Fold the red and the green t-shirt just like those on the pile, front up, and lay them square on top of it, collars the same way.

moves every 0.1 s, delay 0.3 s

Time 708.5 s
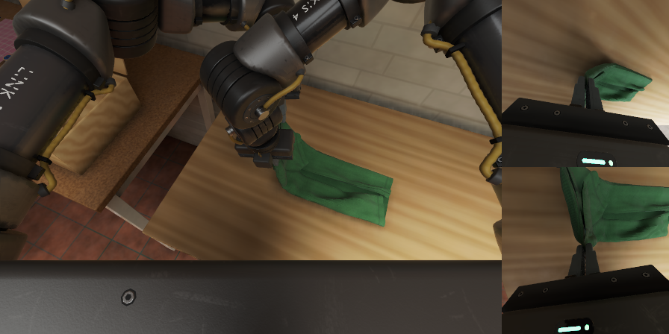C560 R516622325524595519596480483005e544517328 L521622358520597486596477483005e460537331 E500560

hold
hold
hold
hold
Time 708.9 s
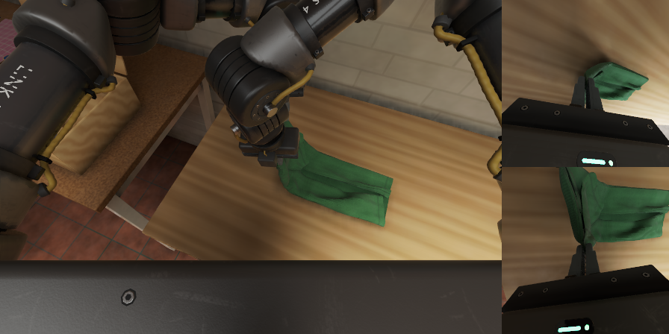C560 R517620325524595518596479483005e545516328 L523621358521597485596477484005e461536330 E500560

B500500495
B500500483
B500500466
R502500500 L502500499 B500500450
L504500499 B500500438
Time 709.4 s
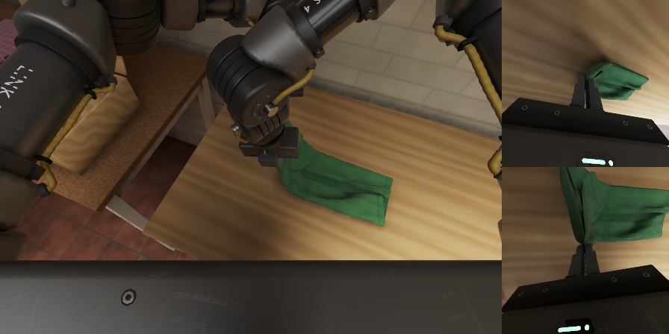C560 R517621325524595518596479484005e547516327 L523621358521597485596477484005e462536331 E500560

R503500499501500500500 B500500430
B500500429
L500499499501501500500 B500500432
L499499500 B500500439
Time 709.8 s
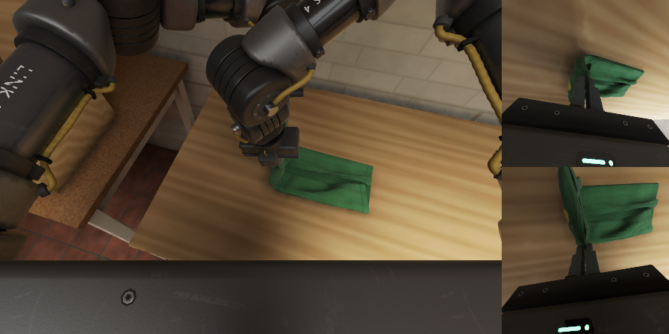C560 R517621325524595518596479484005e548516326 L523621358521597485596477484005e464536331 E500560

B500500449
B500500465
L498500500 B500500482
R498499500
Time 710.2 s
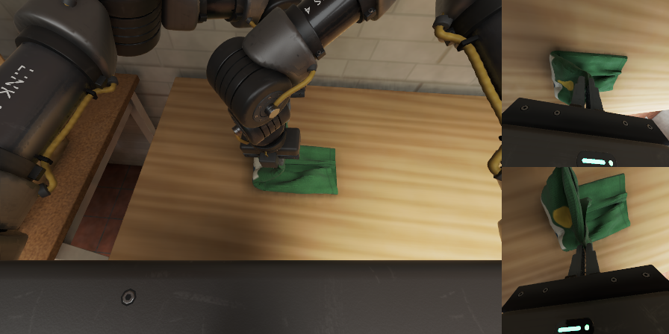C560 R518621325524595519596479484005e547516327 L523621358520597486596478483005e463536331 E500560

R497499500
L498500500
R500500500
hold
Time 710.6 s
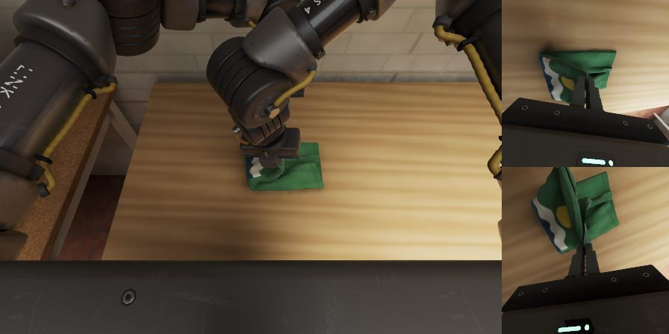C560 R517620325524595519596479484005e545516328 L523621358520597486596477483005e461536330 E500560

hold
hold
hold
hold
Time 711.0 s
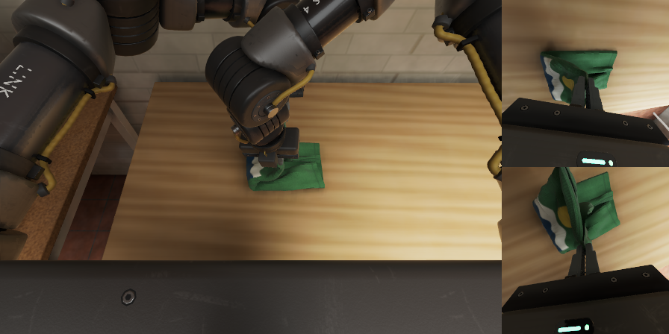C560 R517620325524595519596479484005e545516328 L522621358520597486596477483005e460536330 E500560

R498500500 L498500500 B500500498
R497500500500499500500 L496500500500499500500 B500500495
R496500500 L495500501 B500500491
R496500501500499500500 L494500501500499500500 B500500488
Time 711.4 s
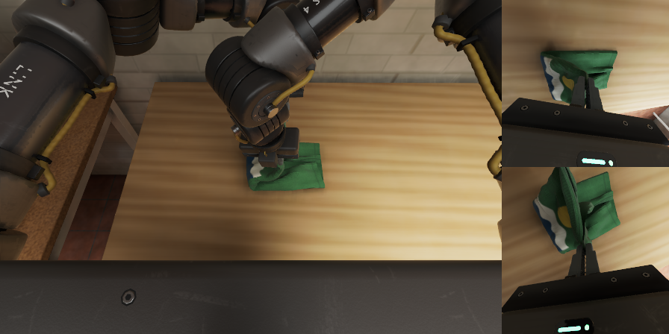C560 R517620325524595519596479484005e545516328 L522621358520597486596477483005e460536330 E500560

R495500501500499500500 L493500501500499500500 B500500485
R493500501500498500500 L491499501500498500500 B500500483
R491499501500497500500 L488499501500498500500 B500500481
R489499501500497500500 L485499501500497500500 B500500480
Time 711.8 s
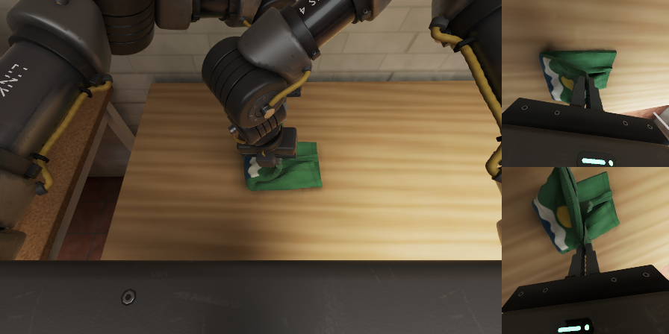C560 R516621325523595519597479485005e544517327 L520621358521597486596477484005e458536331 E500560

R487500501500496500500 L483500502500496500500 B500500478
R486500501500496500500 L481500502500496500500 B500500477
R485500501500496500500 L480500502500496500500 B500500476
R484500501500496500500 L479500501500496500500 B500500477
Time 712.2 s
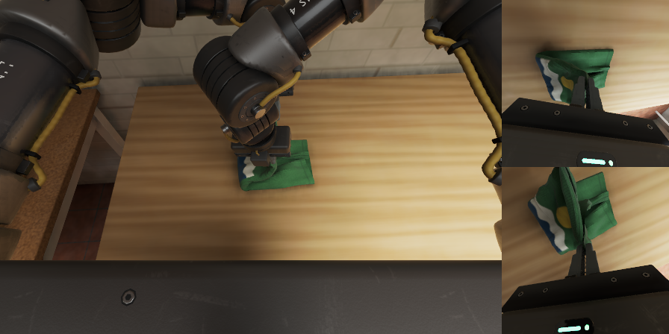C560 R512620326523595520597479489005e541517326 L515621359521597487597477488005e452536333 E500560

R483500500500496500500 L478500500500496500500 B500500477
R483500500500496500500 L477500500500496500500 B500500477
R483500500501495500500 L478500500500495500500 B500500478
R484500500501495500500 L479500500500495500500 B500500480
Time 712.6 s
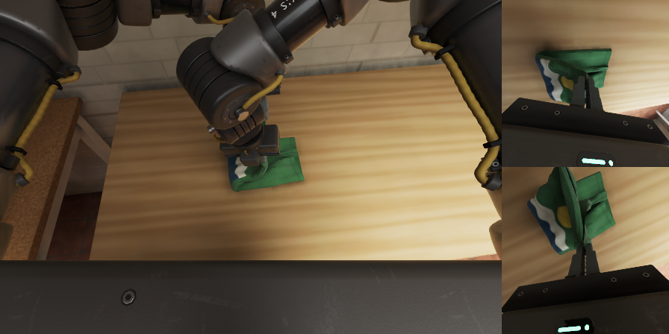C560 R505621326521595521598479495005e536517325 L507621359522597488597477494005e442536333 E500560

R485499499500496500500 L480499500500496500500 B500500483
R486499499500496500500 L480499500500497500500 B500500485
R487500499500496500500 L482500500500497500500 B500500488
R488500499500497500500 L485500499500497500500 B500500490
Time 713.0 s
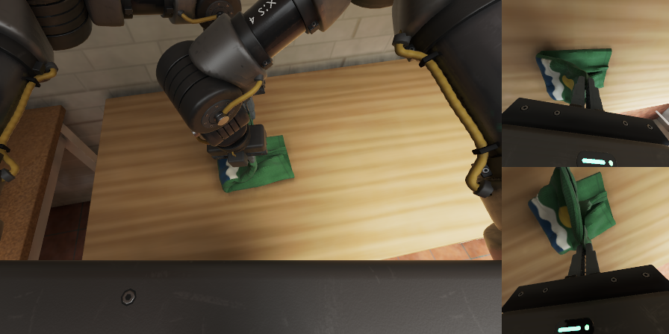C560 R499621326520595523598479501005e531518323 L498621359523597490597477500005e432536333 E500560

R490500499500498500500 L488500499500497500500 B500500493
R493500499500498500500 L490500499
R494500499 L492500499500498500500
R495500500500499500500 L493499499
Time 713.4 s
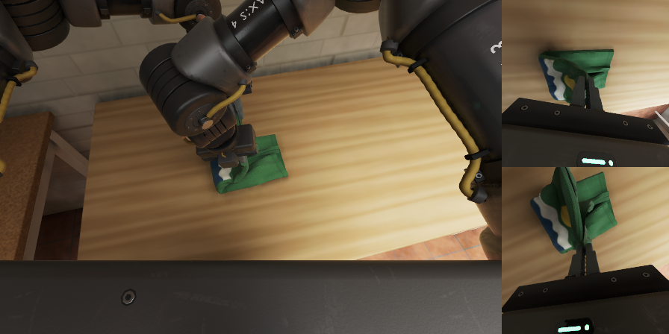C560 R494620325519595524598479506005e527518322 L492621359523597491597477505005e425536332 E500560

R497500500500499500500 L495499499
R499500500
L500500500
hold
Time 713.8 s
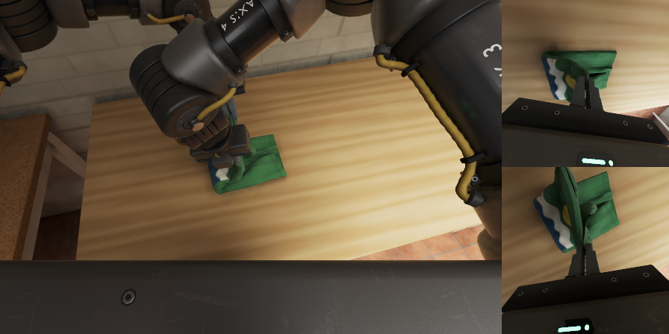C560 R491621325519595524597479508005e526519321 L488621358524597492597477507005e422536332 E500560

hold
hold
hold
hold
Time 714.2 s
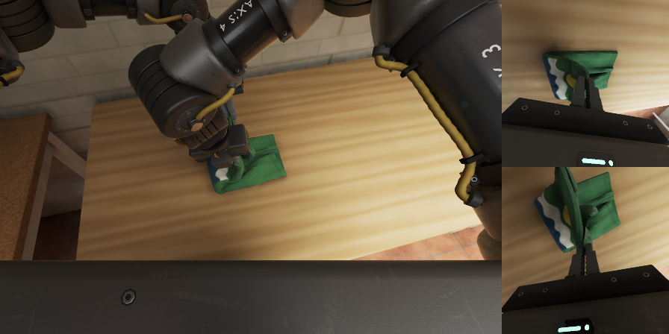C560 R491621325518595524597479508005e526519321 L488621358524597492597477507005e422536332 E500560

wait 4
R501501500 L501501500
R502502500500499501500 L502502500500499501500
R505504501500498501500 L504504501500498502500
R508505501500497502500 L506505502500497503500
R510507502499497503500 L508508502499496503500
R512510502499496504500 L509510502499495504500
R514512503499495504500 L510513502499494505500
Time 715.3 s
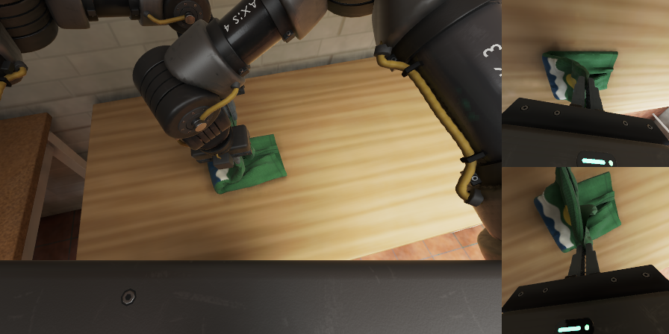C560 R492622326517595525597480510005e528519322 L489622359522597492597479509005e425537332 E500560

R515513502499494504500 L511514503500494506500
R514514502499494505500 L511514503500494506500
R514514502499494505500 L511514503500494505500
R514514503499495505500 L511515502499494505500
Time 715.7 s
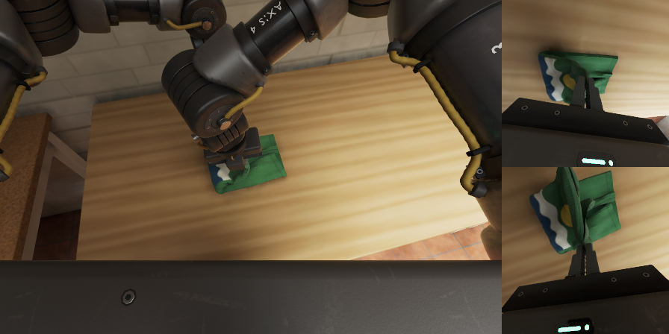C560 R497626327511596524598485516005e536522327 L492626360517598492597484516005e433540333 E500560

R513514502499495504500 L510515502499495505500
R512515502499497504500 L510515502499497505500
R513516502499499504500 L509515502500499505500
R513516502499500505500 L509515502499500504500
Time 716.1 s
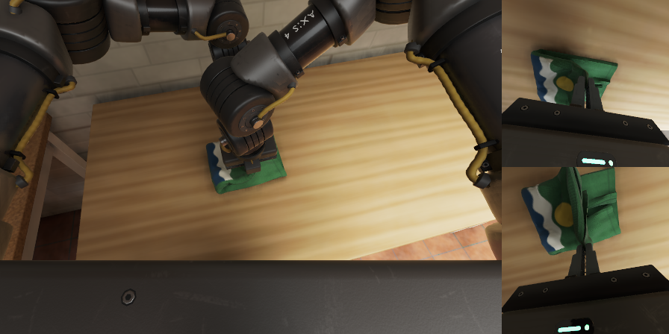C560 R503631328502597523597492524005e546527331 L497632361511599492597492524005e443543334 E500560

R512516502499500505500 L509515502499500504500
R512516502499500504500 L509516502499500504500
R511516502499500504500 L509516501500500505500
R510516502499500504500e519513503 L508515501500500504500
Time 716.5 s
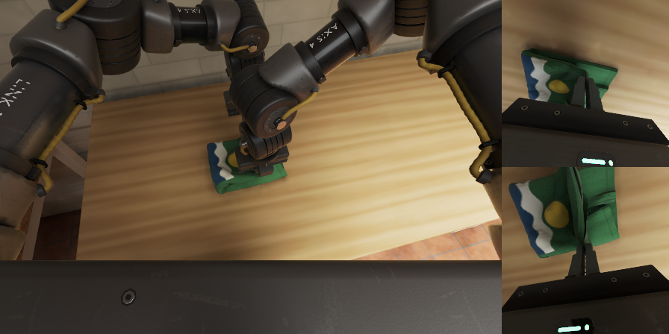C560 R508638329496597522597498526005e555533334 L500638362505599490597498526005e454548333 E500560

R509515502499500504500e517512502 L507513502500500504500
R507513502500499503500e516513502 L505512501499500503500
R506510501500500503500e515513502 L504510501499500502500
R503506501500500502500 L503506501
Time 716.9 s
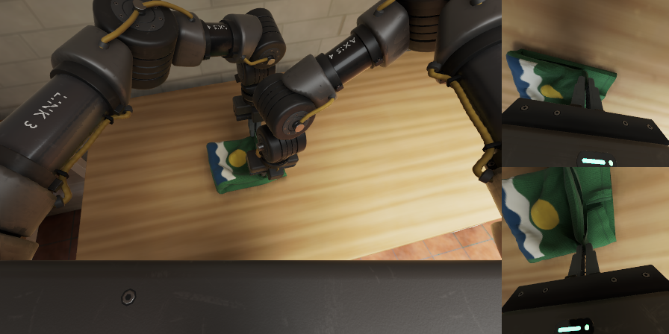C560 R512644330491597521597503526005e562538335 L504644363499599489596504526005e464552330 E500560

R502504500499500501500 L502504500500500501500
hold
R500501500
L500500500
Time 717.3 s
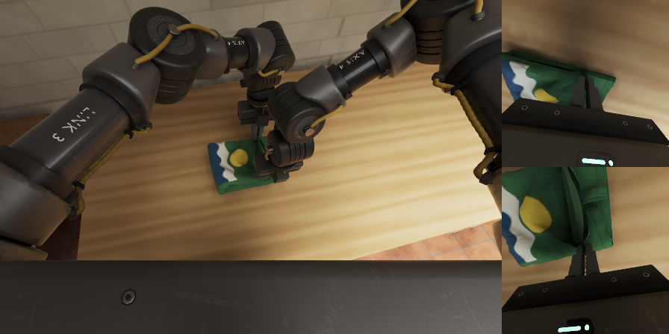C560 R514649330488597520596507526005e566543336 L505649363497599488596506526005e470556328 E500560

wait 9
R499500500 L499500500
L498500500 B500500498
R498500500500499500500 L497500500500499500500 B500500495
R498500500 L497500501 B500500492
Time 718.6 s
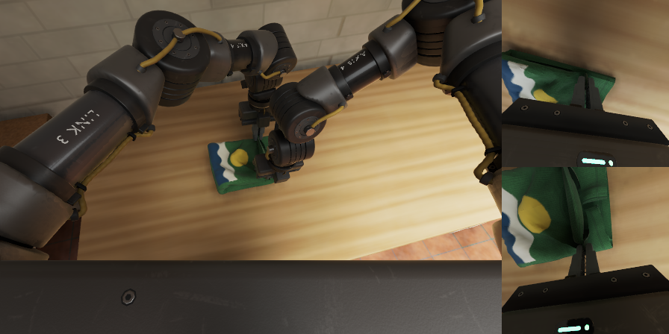C560 R514649330488597520596507526005e567543336 L506649363496599488596507526005e471556328 E500560

R497501500 L496500501 B500500490
R495501500500499500500 L494500500500499500500 B500500488
R493500501500498500500 L491500500500498500500 B500500486
R491500501500497500500 L489500500500497500500 B500500484
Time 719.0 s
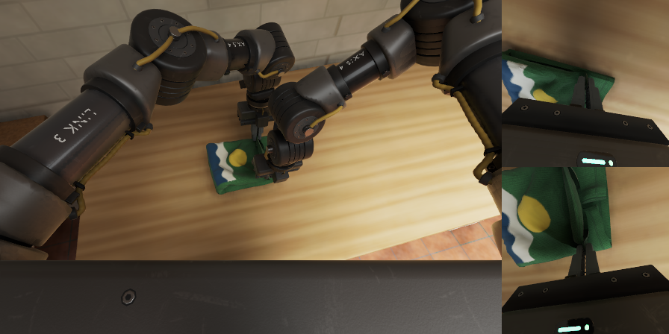C560 R513649330487597520596507527005e566543336 L504649363496599488596507527005e470556328 E500560

R490500501500497500500 L486500500500497500500 B500500482
R489500500500497500500 L485500500500497500500 B500500481
R487500500500497500500 L483500500500497500500 B500500479
R485500500500496500500 L481500499500496501500 B500500478
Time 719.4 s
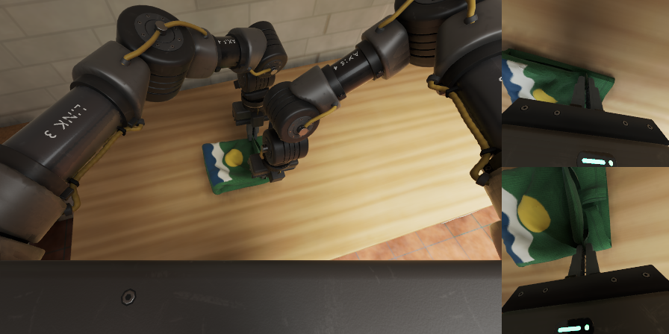C560 R510649331487597520595507530005e564543336 L500649363497599488595507530005e464555330 E500560

R484500500500496500500 L480500499500496501500 B500500477
R484500501500495500500 L479500498500496500500 B500500476
R483500500499495500500 L477500498500495500500 B500500475
R482500500499495500500 L476500498500495500500 B500500475
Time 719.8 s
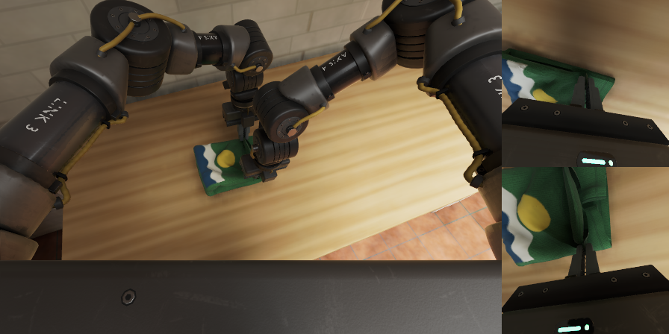C560 R504649331486597519594507535005e559544336 L493649363497599488593507535005e455555332 E500560

R481500499500495500500 L476500498499495500500 B500500476
R481500499500495500500 L475500497499495500500 B500500476
R481500499500495500500e482498497 L475500496500495500500 B500500476
R481500499500495501500 L476500495500495500500 B500500476
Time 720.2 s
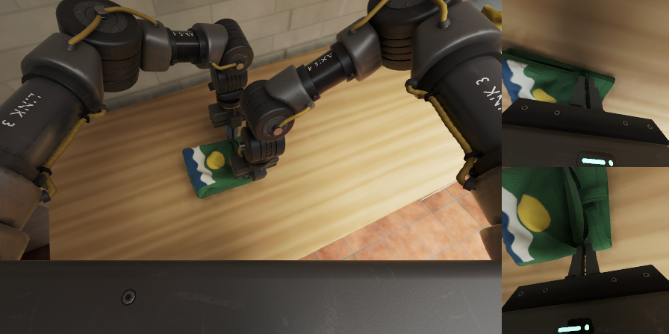C560 R497649331485597517591507541005e554545335 L483649362498599488591507541005e444554334 E500560

R482500498500495500500 L476500496500495500500 B500500477
R483500498500495500500 L476500496500495500500 B500500478
R483501497500495500500 L477500495500495500500 B500500479
R483500497500496500500 L478500494500496500500e477496498 B500500480
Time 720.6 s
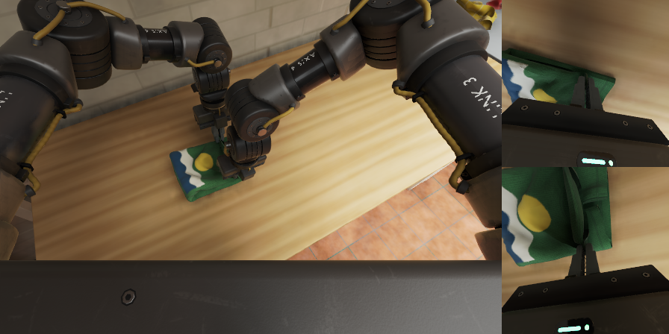C560 R490648330483597517588507547005e548543334 L474648360499599488588507547005e432553334 E500560

R483500497500496500500 L480500495500496500500 B500500482
R484500497500496500500 L481500495500496500500 B500500484
R486501497500496501500 L482501495500496500500 B500500486
R487500497500497501500 L483500495500497501500 B500500489
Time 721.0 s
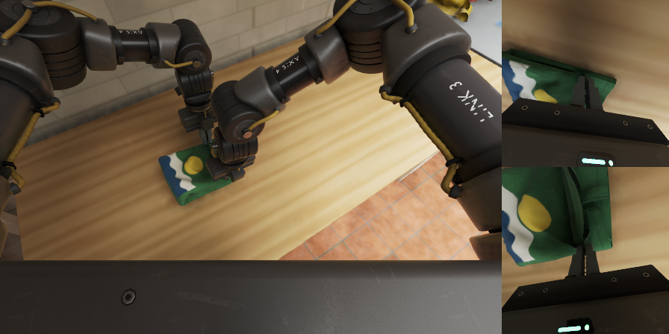C560 R483649329483597516585507553005e542545333 L465649358500599488585506553005e422553332 E500560

R489500497500497500500 L486500495499497501500 B500500491
R490500497500497500500 L488500496499497500500 B500500493
R492500498 L490500497500498500500 B500500495
R494500499500498500500 L492500498500499500500
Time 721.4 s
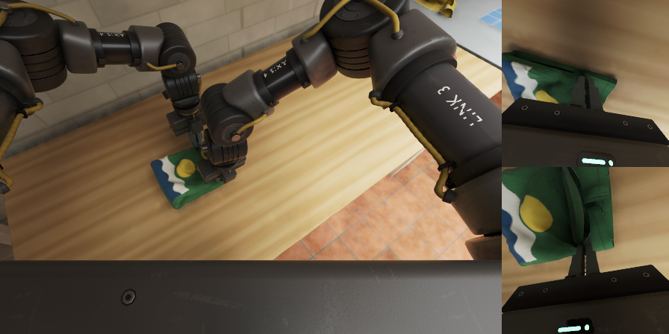C560 R477649328481597515582507557005e538545331 L458649356500599488582507557005e415553331 E500560

R496500499 L494500498500499500500
R497500499 L495500498
R497500499499499500500 L496500499
hold
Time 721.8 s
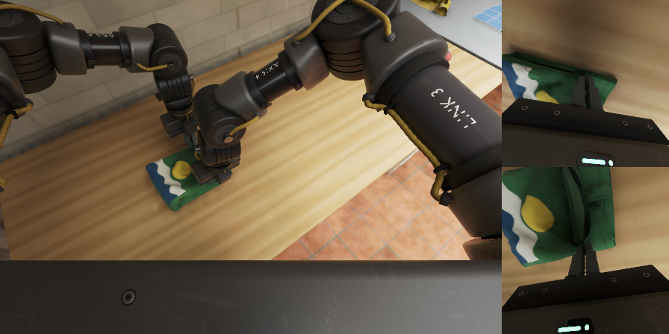C560 R475649327481597515580507559005e536545331 L455649355501599487581507559005e412553330 E500560

hold
hold
hold
hold
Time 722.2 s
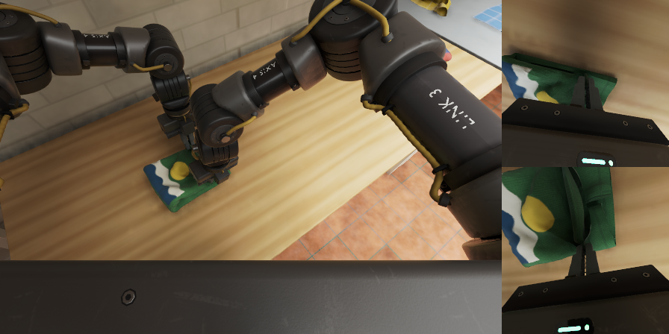C560 R474649327481597514580507560005e535546330 L454649354501599487580507559005e411553330 E500560

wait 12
R503500501501500499500 L503500500500500499500
R506500503e503505502 L506501501501500498500
R506500503502500499500e505508503 L507501502501500498500
R505501503501500499510e506509503 L505501502500500499510
R503501502499500503506 L504501502497500502505
R503501503496501506513 L503501502495500506506e526498506
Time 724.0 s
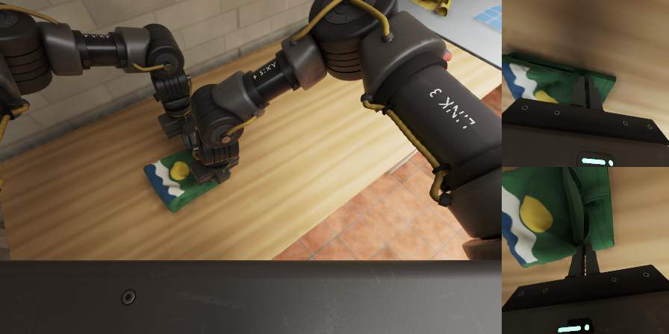C560 R476649328482597515580505559005e537547331 L456649355503599488581505559005e411554330 E500560

R504501503497501505500 L504501503
R505501503500500502514 L506500503499500501514
R504501502502500499500 L504500502501500498500
R503500502502500497507 L503500503502500497508
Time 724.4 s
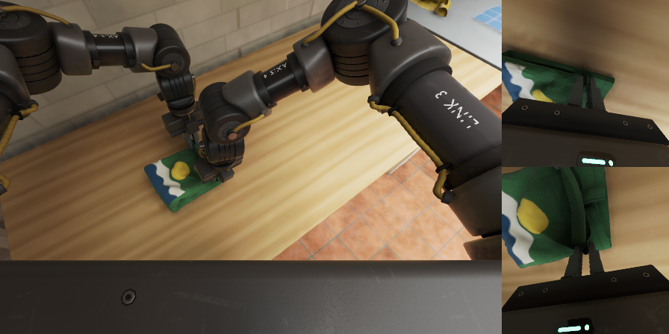C560 R477650329478597513580510559012e543550333 L457650356499599484580511559010e418554332 E500560

R504500503502500497500 L503501503502500497500
R505500504502500498507 L505501503502500498507
R505501503 L505500503
R505501503501500499507 L505500503501500499507
